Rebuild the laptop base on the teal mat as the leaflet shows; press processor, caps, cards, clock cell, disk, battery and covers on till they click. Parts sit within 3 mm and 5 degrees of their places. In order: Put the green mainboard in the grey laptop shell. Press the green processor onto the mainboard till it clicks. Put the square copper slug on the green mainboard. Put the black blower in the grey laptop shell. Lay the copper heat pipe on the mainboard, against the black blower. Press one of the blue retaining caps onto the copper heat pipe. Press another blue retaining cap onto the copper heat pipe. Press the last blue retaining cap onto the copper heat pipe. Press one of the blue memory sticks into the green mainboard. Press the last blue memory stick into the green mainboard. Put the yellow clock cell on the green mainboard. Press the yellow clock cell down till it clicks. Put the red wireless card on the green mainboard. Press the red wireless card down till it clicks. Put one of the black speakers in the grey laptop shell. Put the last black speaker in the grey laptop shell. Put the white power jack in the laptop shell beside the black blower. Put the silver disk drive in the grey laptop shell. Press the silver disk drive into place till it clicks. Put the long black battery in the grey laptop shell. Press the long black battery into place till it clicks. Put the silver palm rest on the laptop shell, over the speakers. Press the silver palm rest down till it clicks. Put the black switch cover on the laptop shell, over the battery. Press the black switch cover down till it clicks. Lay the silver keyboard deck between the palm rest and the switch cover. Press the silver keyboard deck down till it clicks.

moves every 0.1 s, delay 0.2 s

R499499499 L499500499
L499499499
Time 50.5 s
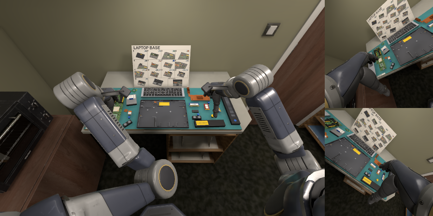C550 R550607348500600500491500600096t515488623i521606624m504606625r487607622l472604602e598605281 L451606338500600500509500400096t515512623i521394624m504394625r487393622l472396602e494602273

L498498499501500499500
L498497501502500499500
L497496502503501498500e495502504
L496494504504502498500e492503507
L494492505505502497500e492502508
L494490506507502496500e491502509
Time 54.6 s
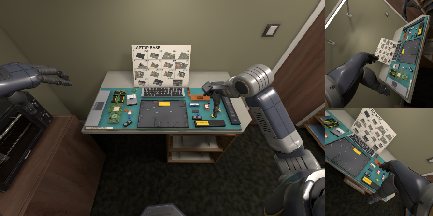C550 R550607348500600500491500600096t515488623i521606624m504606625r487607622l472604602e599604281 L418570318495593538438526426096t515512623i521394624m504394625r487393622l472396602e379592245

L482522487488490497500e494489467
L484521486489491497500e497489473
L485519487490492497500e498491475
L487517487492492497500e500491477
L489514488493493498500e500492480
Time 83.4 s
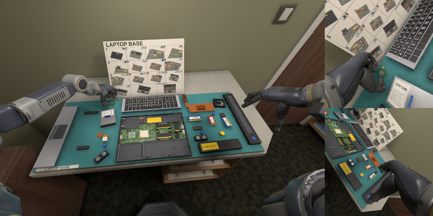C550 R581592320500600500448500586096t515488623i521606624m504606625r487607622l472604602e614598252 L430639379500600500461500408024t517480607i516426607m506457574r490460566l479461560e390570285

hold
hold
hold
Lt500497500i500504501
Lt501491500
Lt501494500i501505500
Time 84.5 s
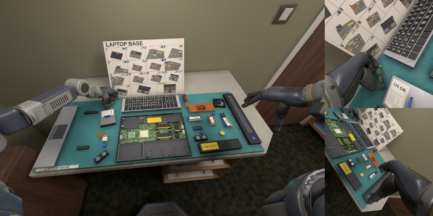C550 R581592320500600500448500586096t515488623i521606624m504606625r487607622l472604602e614598252 L430641379500600501461501408017t517475607i517429608m506457574r490460566l479461560e390571286

Lm500500497r500500497
Lm500500497r500500497l501499497
Lm500500497
Lm500500497r500500497
Lm500500497r500499497l500500498
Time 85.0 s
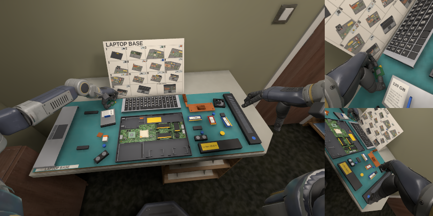C550 R581592320500600500448500586096t515488623i521606624m504606625r487607622l472604602e614598252 L430642379500600500461500408018t517476606i517430607m506456570r490460562l479460555e390571286

hold
L499495498m500500497r500499497l500499498
L500488498
L502475497500503500500m500500497r500499498l500499498
L505467494500507500500
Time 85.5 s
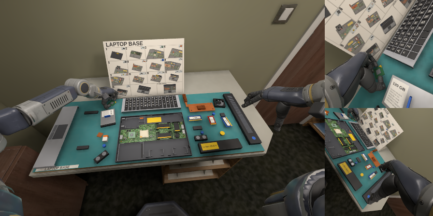C550 R581592320500600500448500586096t515488623i521606624m504606625r487607622l472604602e614598252 L430640379500600500461500408018t517476606i517430607m506456566r490459558l479459553e389570285

L511474488500517500500e497496497
L516488482500527500500m500499499r500499499e499506497
L520497479500532499500e502513499
L520499478500532499500
L520499478500532500500
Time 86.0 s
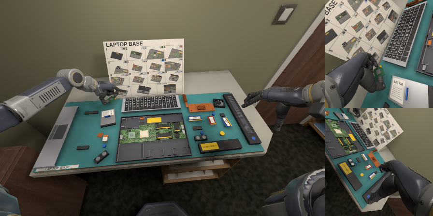C550 R581592321500600500448500586096t515488623i521606624m504606625r487607622l472604602e614598252 L435630373500600500435500424018t517476606i517430607m506456563r490458556l478459551e388570283

L520500478500532500500
L520500478499532500500e512504512
L521500479499532500500e514500515
L520499479500532500500
L520499478500532500500
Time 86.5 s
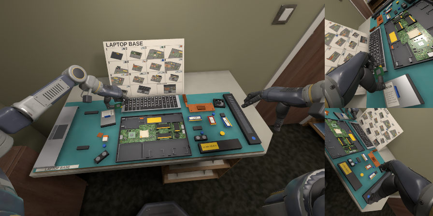C550 R581592320500600500448500586096t515488623i521606624m504606625r487607622l472604602e614598252 L446630362500600500403500475018t517476606i517430607m506455563r490458556l478459551e393574288

L520499478500532500500
L520500479500532500500e520497518
L520500479500532500500e520495517
L519499478500532501500e522496518
L519499478500532501500e523496517
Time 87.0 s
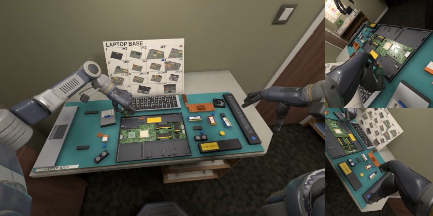C550 R581592320500600500448500586096t515488623i521606624m504606625r487607622l472604602e614598252 L458630350501600501406500535018t517476606i517430607m506455563r490458556l478459551e402573296

L520499478499532500500e524497515
L520500478499531500500e524498514
L520500479500531500500e524497513
L519499479500532500500e524495512
L519500479500531500500
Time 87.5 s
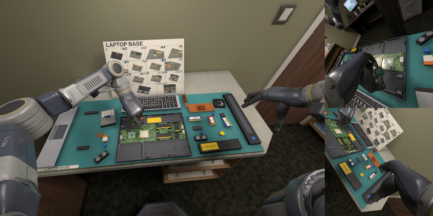C550 R581592320500600500448500586096t515488623i521606624m504606625r487607622l472604602e614598252 L469630339500600500443500582018t517476606i517430607m506455563r490458556l478459551e413572303

L516503481500527500500
L513506484499521500500
L507509490499513500500
L503511496500505500500
L500507498
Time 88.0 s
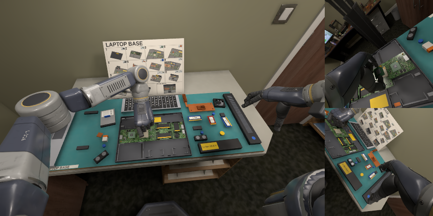C550 R581592320500600500448500586096t515488623i521606624m504606625r487607622l472604602e614598252 L478631330500600500489500599018t517476606i517430607m506455563r490458556l478459551e423572307

L499502498500500500500
hold
hold
L500501499
L499503500
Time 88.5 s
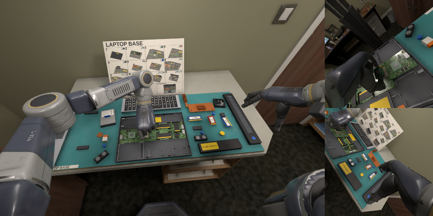C550 R581592320500600500448500586096t515488623i521606624m504606625r487607622l472604602e614598252 L478634329500600500492500600018t517476606i517430607m506455563r490458556l478459551e424573307

L499506500500499499500e501500500
L499507500500498499500
L499507499500498499500
L499507499
L499505499
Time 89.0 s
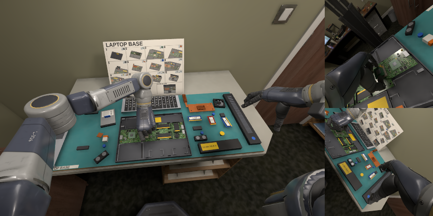C550 R581592320500600500448500586096t515488623i521606624m504606625r487607622l472604602e614598252 L478638329501600499490501599018t517476606i517430607m506455563r490458556l478459551e424574307

hold
L499501499
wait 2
L499502499t501491497i502510496
L500503499t501490497i502511496
L499505499t501489497
L499507499
L499508499
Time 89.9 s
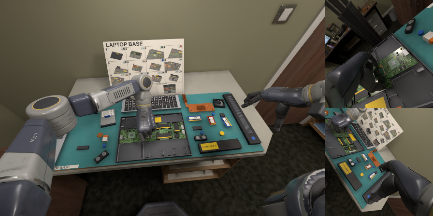C550 R581592321500600500448500586096t515488623i521606624m504606625r487607622l472604602e614598252 L478639330502600499489501599018t517476606i517430607m506455563r490458556l478459551e424575307

L499508499
L499508499
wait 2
L499503499t500494499i501506499
L499500499t500500501i500501500
L499500499t500502500i500499500
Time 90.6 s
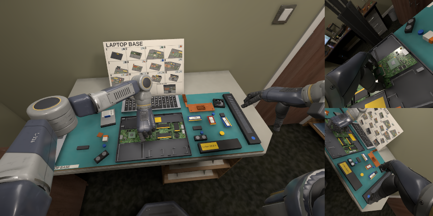C549 R581592321500600500448500586096t515488623i521606624m504606625r487607622l472604602e614598252 L478639330502600499489501599018t517476606i517430607m506455563r490458556l478459551e424576307

L499499499i500498500
L499492498
L499482498500499500500t500502500m500501503r500501502l500501501
L497469499500496500500t499501500i499499500m500501506r500503503l501503503e491483500
L493461499500490500500m500500507r500502506l501502505
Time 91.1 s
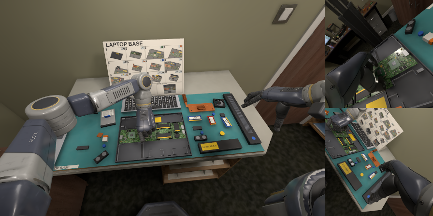C550 R581592320500600500448500586096t515488623i521606624m504606625r487607622l472604602e614598252 L478636329501600499489501599021t517478606i517428607m506456563r490458556l478459551e423574307

L486472499500480500500i499499501m500500506r500501504
L480489498500471500500m500500506r500500503
L477498499500467500500r500500502l500500502e461505479
L478500499500467500500r500500502e461504475
L479500498500467500500t500501501r500500502l500500502e463505473
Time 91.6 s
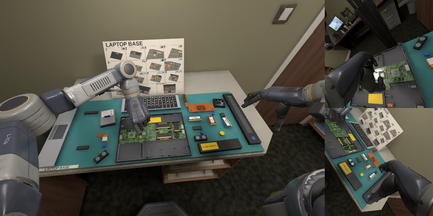C550 R581592320500600500448500586096t515488623i521606624m504606625r487607622l472604602e614598252 L471624330501600500450500587022t516479606i516427608m506457573r490460562l479461556e408571300

L479499498500467499500r500500502l500500502e465505471
L478499499500467499500r500500502
L478500499500467500500l500500502
L478500499500467500500e472504464
L479500499500467500500e475501464
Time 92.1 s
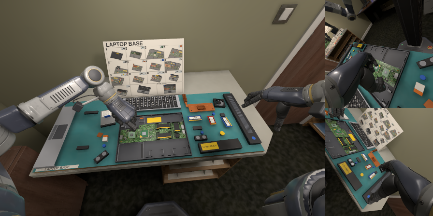C550 R581592320500600500448500586096t515488623i521606624m504606625r487607622l472604602e614598252 L459624329501600501408500540023t516479607i516427608m506456574r490460565l478461559e389573284

L479500499500467500500e478500464
L479499499500467500500e481499465
L478499499500467500500e483497465
L478500498500467500500e485494465
L479500499500467500500e488493468
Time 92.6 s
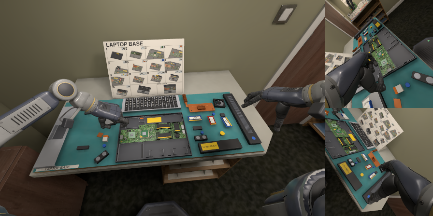C550 R581592321500600500448500586096t515488623i521606624m504606625r487607622l472604602e614598252 L448624330500600501402500478023t516479607i516427608m506456574r490460566l478461560e377573264

L479500499500467500500e490489471
L479499499500467500500e492485475
L479499499500467500500
L480500499500467500500
L480502499500467499500
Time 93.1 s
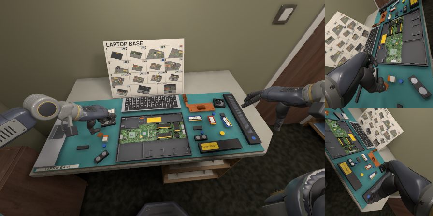C550 R581592321500600500448500586096t515488623i521606624m504606625r487607622l472604602e614598252 L436624330500600500434500425023t516479607i516427608m506456574r490460566l478461560e372566249

L482510499500471499500
L486520499500477500500
L492523499500486500500
L497519499e502510501
L500510499e501503502
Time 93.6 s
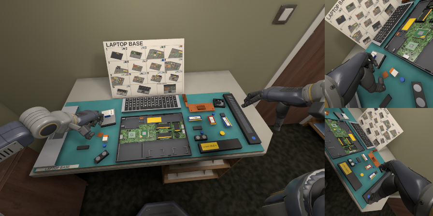C550 R581592321500600500448500586096t515488623i521606624m504606625r487607622l472604602e614598252 L428632330501600500475500403023t516479607i516427608m506456574r490460566l478461560e372570243

hold
hold
hold
L500504500t501495500i501505500
L500509500
L500513500
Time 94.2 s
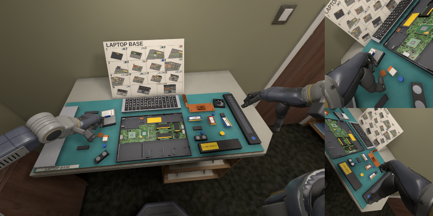C550 R581592321500600500448500586096t515488623i521606624m504606625r487607622l472604602e614598252 L428635330500600500475500403022t516479607i517427608m506456574r490460566l478461560e372572243

L499515500500500501500t500500499i500501499
L500513499t500497498i501504498m500500499r500500499l501500498
L500508499t500501500i500501500m500500501r500500501l501500500
L500504499t500498499i501505499m500500499r500500499l500500499
Lt500500501i499498501m500500501r500500501l500500501
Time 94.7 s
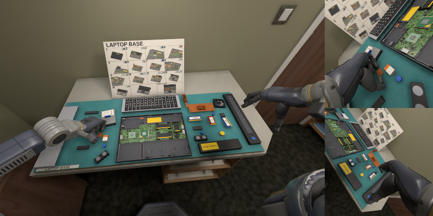C550 R581592321500600500448500586096t515488623i521606624m504606625r487607622l472604602e614598252 L428642330500600500475500403014t517474606i518434607m506456573r490460565l479461559e373576244

hold
hold
Lt500497500i500503501
Lt500496500
Lt500495500i500504501
Li500505500
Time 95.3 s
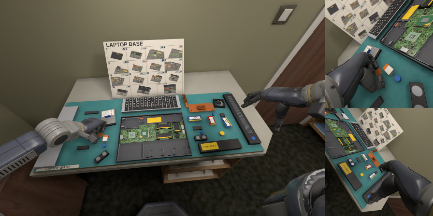C550 R581592321500600500448500586096t515488623i521606624m504606625r487607622l472604602e614598252 L428642330500600500475500403010t517471606i518435607m506457574r490460566l479461560e373576244

Lt500500501
Lt500501499i500502499l500500499
Lt501498498i501504498m500500497r500499498l500500498
Li501503498r500500497l501500497
Lt501496499m500500497
Li500504499m500500497r500500497l501500497
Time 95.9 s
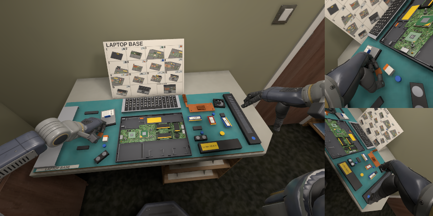C550 R581592321500600500448500586096t515488623i521606624m504606625r487607622l472604602e614598252 L428642330500600500475500403008t518470606i518437607m506456572r490460564l479461558e373576244

Lt500496499i500505499m500500497r500500497
Lt500495498i500506498m500500497l500500498
Li501507498m500500497r499500497l500500498
L499500499
L499495499t501494498m500500497r500500497l500499498
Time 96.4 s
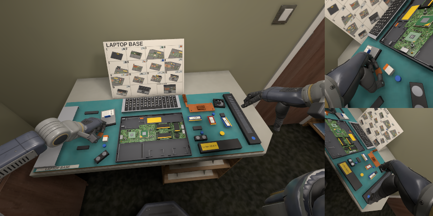C550 R581592321500600500448500586096t515488623i521606624m504606625r487607622l472604602e614598252 L428642330500600500475500403008t517470606i518437607m506456568r490460561l479461555e373576244

L500488499
L505477499500499500500m500500497r500499498l500499498
L513470498500497500500e499487511
L531476497500492500500e503500524
L549488497500487500500t500494497m500499499r500499499l500499499e512518543
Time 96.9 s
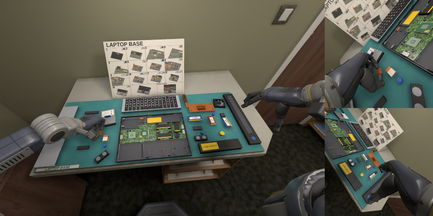C550 R582592321501600500448500586096t515488623i521606624m504606625r487607622l472604602e614598252 L430633330500600500477500403008t518470607i518437608m506456564r490459557l479460552e372572245

L558495498500485500500e522525558
L558499498501485500500e531523564
L551503497501487500500r499498499l500499500e535520557
L540506497500490500500e533518544
L523509498500494500500e522513524
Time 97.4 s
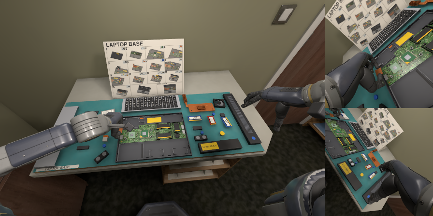C550 R581592321501600500448500586096t515488623i521606624m504606625r487607622l472604602e614598252 L458631329500600500502500400008t518470607i518437608m506455563r490458556l478459551e385583273

L508511498e510507508
L501507498500499500500
hold
hold
hold
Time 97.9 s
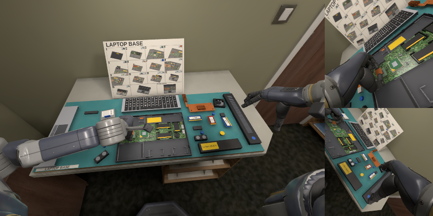C550 R581592321500600500448500586096t515488623i521606624m504606625r487607622l472604602e614598252 L465634328500600500508500400008t518470607i518437608m506455563r490457556l478458551e391587280

L499502499500500497500
L498503499500500493500
L498505499500500489500
L498506499500500488500
L498506500500500490500
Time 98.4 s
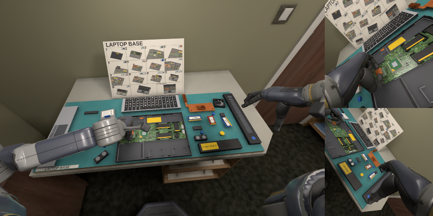C550 R581592321500600500448500586096t515488623i521606624m504606625r487607622l472604602e614598252 L465636328509600500508499400008t518470607i518437608m506455563r490457556l478458551e388589274

L499506500500500493500
L500505499
L500503499
hold
hold
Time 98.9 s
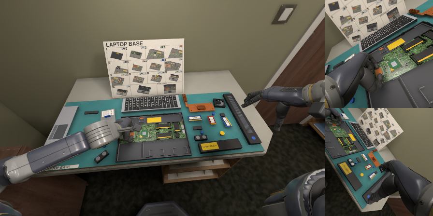C550 R581592321500600500448500586096t515488623i521606624m504606625r487607622l472604602e614598252 L465639329519598500508498400008t518470607i518437608m506455563r490457556l478458551e386592267

hold
hold
L499501499
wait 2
Lt500495498i501505498
Lt500498499i500502499
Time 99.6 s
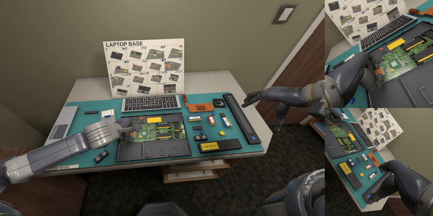C550 R581592321500600500448500586096t515488623i521606624m504606625r487607622l472604602e614598252 L465639329519598500508498400008t518470607i518437608m506455563r490457556l478458551e386592267

Lt500501500i500499500
Lt500502500i500498500
Lt500504500i500496500
Lt500503500
hold
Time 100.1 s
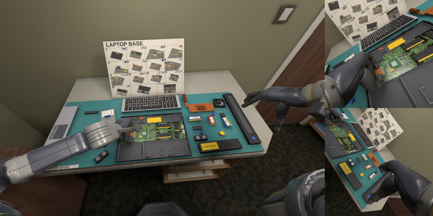C550 R581592321500600500448500586096t515488623i521606624m504606625r487607622l472604602e614598252 L464639329519598500508498400011t518472607i518435608m506455563r490457556l478458551e386592267

hold
Lm500500501
Lt500499500m500501505r500501502l500500503
L500498499m500500506r500502506l501502505
L500493499500500501500m500500506r500501504l501503505
L500487499500500503500m500500506r500501506l501502505e500490511
L500482499500500508500m500501505r500501505l500500503
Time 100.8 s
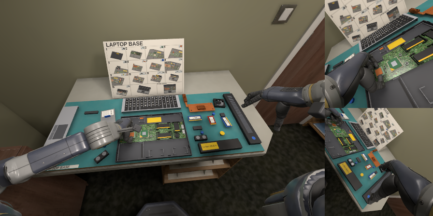C550 R581592321500600500448500586096t515488623i521606624m504606625r487607622l472604602e614598252 L465639329519598500508498400013t518473607i518433608m506456568r490459560l478459554e386592268

L502480499500500512500l500500502
L502482499500500512500m500500502l500500502
L501487500501500509500r500500501
L501493499500500505500l501500501
hold
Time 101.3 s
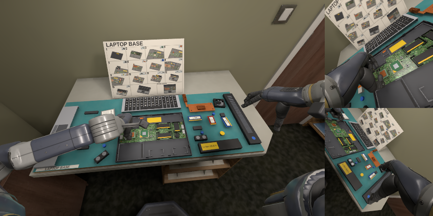C550 R581592321500600500448500586096t515488623i521606624m504606625r487607622l472604602e614598252 L464630329503600500509500400013t518473607i518433608m506457574r490460565l478461559e390585280

L499499499
hold
hold
Rr500499500
Ri501500500m501500500r500480501l501492504
Ri502500500r501448487l503463506
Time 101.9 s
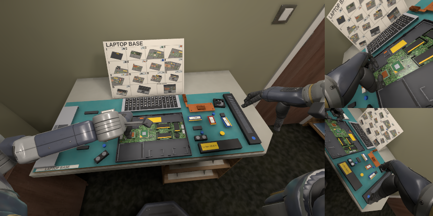C550 R581592321500600500448500586096t515488623i521606624m504606625r487607622l472604602e614598252 L465628329500600500509500400013t518473607i518433608m506456574r490460566l479461560e391584281

Rm502500500r502437457l507439486
Ri502500500r502457447l506445457
Rr502485460l505473453
Rr501498486
Rr500500498l500501491
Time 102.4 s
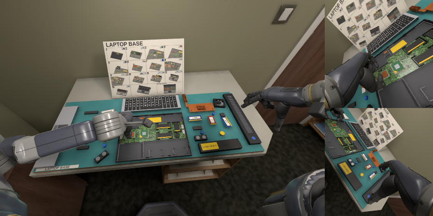C550 R581592321500600500448500586096t515488623i524605624m506606625r490540572l479538570e614598252 L465628329500600500509500400013t518473607i518433608m506456574r490460566l479461560e391584281

R499500500t500504501i500493501m500496500r500500497l500500497 L499499499
R499503505500502500500t500512501i500485501m500488500 L499493499
R498508513500505500500t500511501i500486501m500488500 L496486497501501500500
R497515527500509500500t500513500i500489500m500488500 L484479491500504500500e484486486
R496522539500513500500t500510500i500496500m500489500 L470476486500506500500e471482468
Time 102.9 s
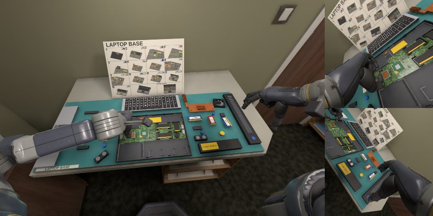C550 R581594324500600500451500587081t515498624i524592626m506596625r490540567l478539560e613599254 L464626328500600500508500400013t518473607i518433608m506456574r490460566l479461560e390583281

R495526547500515500500t500506500i500496500m500495500 L459476481500508500500e466483449
R494528551501516500500t500502500i500501500m500499500 L454478478500509500500e465486433
R495530552501517499500t500507500i500496500m500498500r500500499 L452479477500510500500e473487425
R495530552501518499500t500502500i500499500 L452480477499510500500e481488421
R496530553501518500500t500507500i500497500m500496500l500500499 L452480477499509500500e491488422
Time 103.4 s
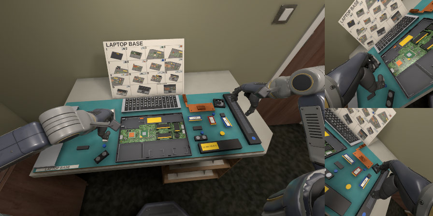C550 R579608349500600499477501597065t515507624i524587626m506588625r490540566l478539560e609601266 L443613319500600500493500400013t518473607i518433608m506456574r490460566l479461560e374574252

R496531553502517500500t500498500i500501500m500499500l501500500 L452480477500509500500
R496532547502515499500 L452479478500510500500
R496531538501513499500i500501500l500500501 L452480478500510500500
R498525523501508500500e490502512 L455481479499509500500
R500518509 L461483480499508500500e511509478
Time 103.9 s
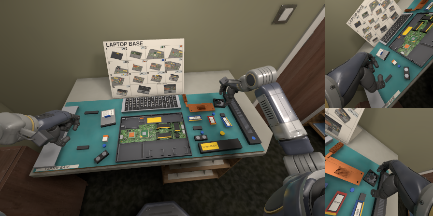C550 R577625376500600499506501600062t515509624i524586626m506585625r490540566l479539559e601602281 L417602307500600501475501403013t518473607i518433608m506456574r490460566l479461560e375572214

R501509502 L472487485500506500500e508517492
R501503499501501500500 L483493491500504500500e504518501
L492497496e501510505
hold
L500500499
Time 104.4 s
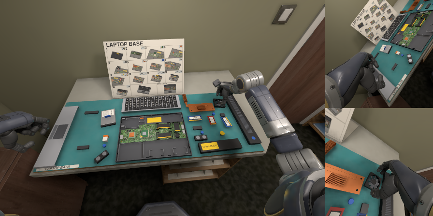C550 R577631378500600500509500600062t515508624i524586626m506585625r490540566l478539560e600604282 L403596301500600501466501406013t518473607i518433608m506456574r490460566l479461560e380579208

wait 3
L501500499
hold
R501499499
hold
hold
R500499499
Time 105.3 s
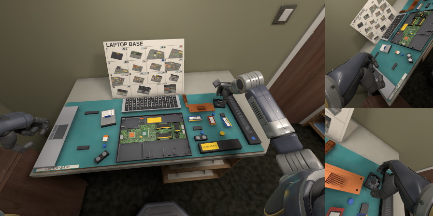C550 R577631378500600500509500600062t515508624i524586626m506585625r490540566l478539560e600604281 L403597300500600500466500406013t518473607i518433608m506456574r490460566l479461560e380579208

R500501499
R500504499
R500508499
R500511499
R500511499
R501508499
R501504499
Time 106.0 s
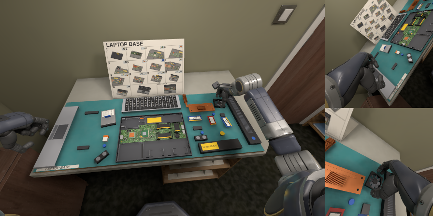C550 R577635378500600500509500600062t515508624i524586626m506585625r490540566l478539560e599606280 L403597300500600500466500406013t518473607i518433608m506456574r490460566l479461560e380579208

hold
hold
hold
Rt500509500i500493500m500492500
Rt500512500i500489500m500488500
Ri500489500
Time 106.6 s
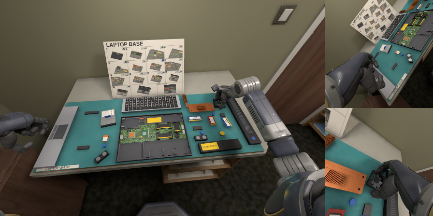C550 R577636378500600500509500600060t515509624i524585626m506584625r490540566l478539560e598606280 L403597300500600500466500406013t518473607i518433608m506456574r490460566l479461560e380579208

Rt500503500i500501500m500499500l501500499
Rt501513498i499499499m500497498r500501498l501500498
Rt501522496i499495499m500493497r500500497l501500497
Ri499491499m500491497r500500497
Rt501521496i499487498m500486497r500500497l501500497
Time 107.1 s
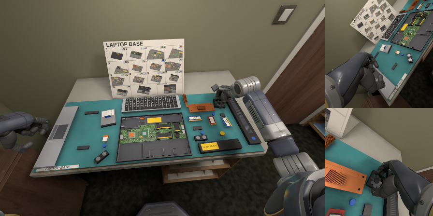C550 R577636378500600500509500600051t516515624i524582625m506581625r490541564l479539558e598606280 L403597300500600500466500406013t518473607i518433608m506456574r490460566l479461560e380579208

Rr500500497
Rr500500497l501500498
Rt501522496i499489499r500500497l500500498
R500496500
R500491500m500488497r500501497l500500498
